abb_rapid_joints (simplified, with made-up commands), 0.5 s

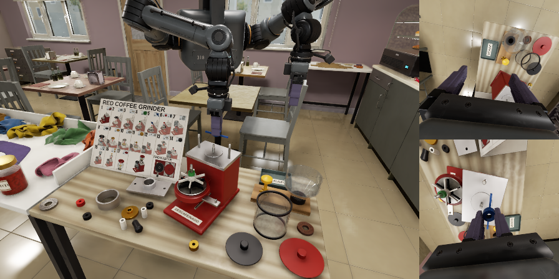R joints 108 17 -115 86 -72 19 94, 537 -104 1012, -1 0 -100, -90 44 1, 26. L joints 124 23 -123 90 -72 31 32, 540 169 1113, 0 0 -100, 87 -50 0, 94. Torso joints 437. Base. Camera 1210 -287 1344, -86 20 -47, 22 97 1
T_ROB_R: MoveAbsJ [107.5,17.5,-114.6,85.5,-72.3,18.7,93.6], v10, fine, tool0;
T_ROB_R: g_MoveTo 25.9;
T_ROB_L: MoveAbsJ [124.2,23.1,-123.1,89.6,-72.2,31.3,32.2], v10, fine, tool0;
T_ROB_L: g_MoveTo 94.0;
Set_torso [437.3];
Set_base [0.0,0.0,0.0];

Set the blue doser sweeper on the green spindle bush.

T_ROB_R: MoveAbsJ [106.3,16.8,-122.7,64.7,-71.2,26.3,78.3], v300, fine, tool0;
T_ROB_R: g_MoveTo 21.4;
